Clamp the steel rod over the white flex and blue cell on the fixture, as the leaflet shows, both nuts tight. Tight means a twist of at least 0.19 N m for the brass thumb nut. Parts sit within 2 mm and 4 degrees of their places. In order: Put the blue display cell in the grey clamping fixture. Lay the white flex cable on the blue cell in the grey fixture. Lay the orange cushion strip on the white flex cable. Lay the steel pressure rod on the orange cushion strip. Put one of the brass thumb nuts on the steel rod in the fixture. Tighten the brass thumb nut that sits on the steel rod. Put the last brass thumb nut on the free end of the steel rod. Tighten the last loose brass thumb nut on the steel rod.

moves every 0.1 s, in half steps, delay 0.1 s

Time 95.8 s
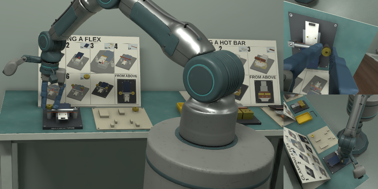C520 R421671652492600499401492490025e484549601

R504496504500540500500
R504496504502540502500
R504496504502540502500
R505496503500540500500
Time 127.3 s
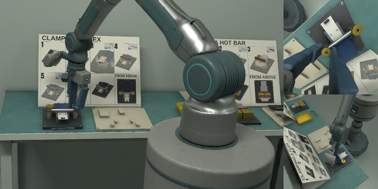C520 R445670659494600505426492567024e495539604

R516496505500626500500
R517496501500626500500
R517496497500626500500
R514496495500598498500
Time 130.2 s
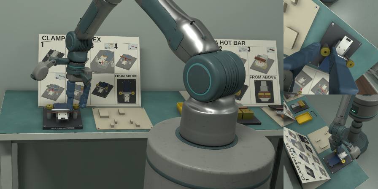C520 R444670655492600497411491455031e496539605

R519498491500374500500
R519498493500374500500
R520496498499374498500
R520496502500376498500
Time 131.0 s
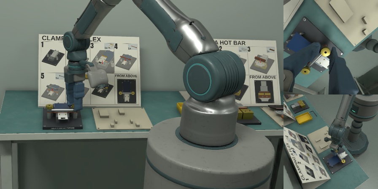C520 R451670654506600493571491430031e495541605

R508498514502376499500
R503498514502374499500
R498498514502374500500
R495496511502402500500
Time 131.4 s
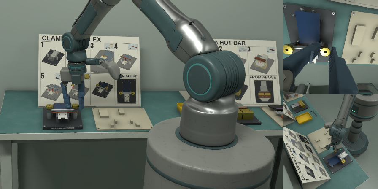C520 R452670657509600500599491510031e494541604

R496496505502450501500
R500496500502486501500
hold
hold
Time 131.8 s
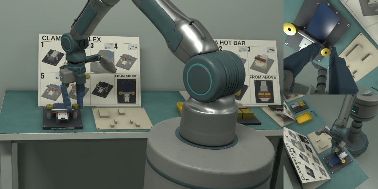C520 R451670659508600504585491553031e494540604

R503496499500502500484
hold
hold
hold
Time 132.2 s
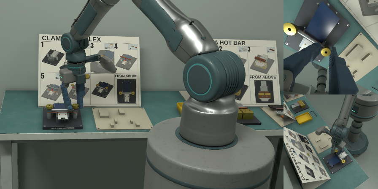C520 R451670659508600504585491552030e494540604

R504496498500508500500
R507496493500548500500
R507496488500594500500
R505496485500620500500
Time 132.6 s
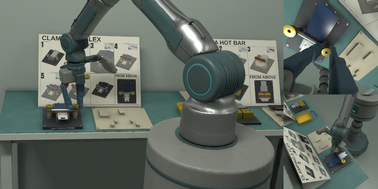C520 R451670658508600504591491541024e494540604

R502498482500626500500
R498498484500626502500
R495498485498626502500
R491498486498624501500
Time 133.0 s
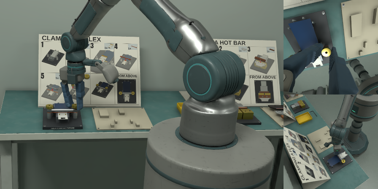C520 R451670655508600497590492458024e494541604

R490496490497624500500
R488496493497626500500
R487498495499626502500
R488498499500626502500
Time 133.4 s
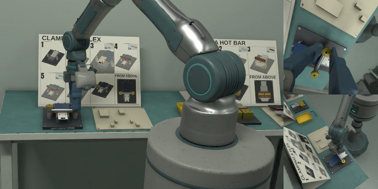C520 R449670653504600492535491407024e494541605

R488498502500624502500
R489498506500624502500
R491498508501624502500
R493498510500626503500
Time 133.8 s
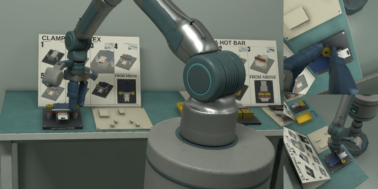C520 R446670654496600493441492420024e495540605

R495498512500626503500
R499498515501626503500
R502498515501624502500
R505498514502624502500
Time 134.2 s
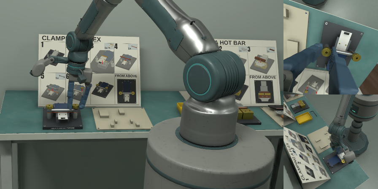C520 R444670656492600499400492496024e496539605

R508498513502626500500
R511498511502626499500
R514498510503624500500
R516498506501624501500
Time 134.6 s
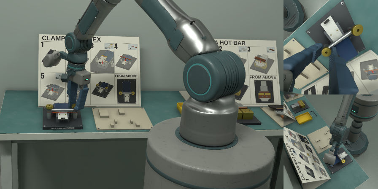C520 R445670659495600506434492574024e495539604

R517498503500626500500
R519498500501626498500
R518498497500618498500
R512498496502576498500
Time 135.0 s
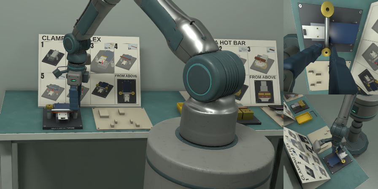C520 R448670660501600508516492598024e495539604

R507498497502530499500
hold
R504498498500500500500
hold
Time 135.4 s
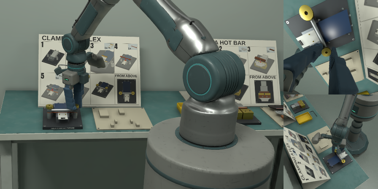C520 R449670660504600508548491588024e494539603

hold
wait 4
R504496498500500500514
R504498500500500500507
hold
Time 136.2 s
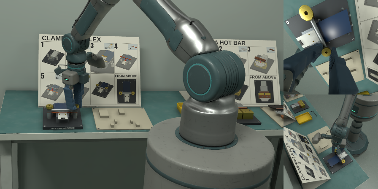C520 R449670660504600507548492587025e494539604

hold
hold
hold
R500496500500480500500
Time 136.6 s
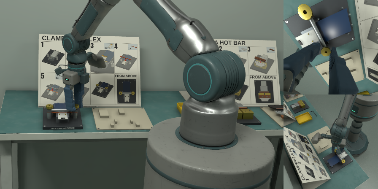C520 R450671660504600507548492587031e494540604

R495496503500436500500
R489496505500396500500
R486496502503376501500
R486498497502374502500
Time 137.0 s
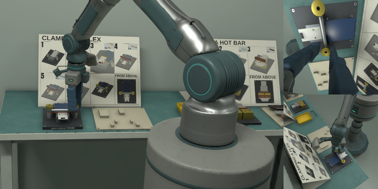C520 R448671660501600508511492599031e494540604

R487496490500374502500
R489498488500374500500
R491496487500374500500
R493498484499374501500
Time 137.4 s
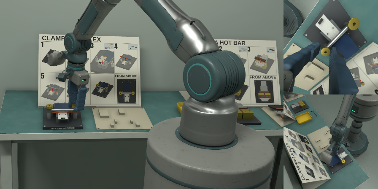C520 R445670659494600506430492571031e495539604

R498496482498374501500
R502498480499374503500
R506498481500374502500
R508498483500376500500
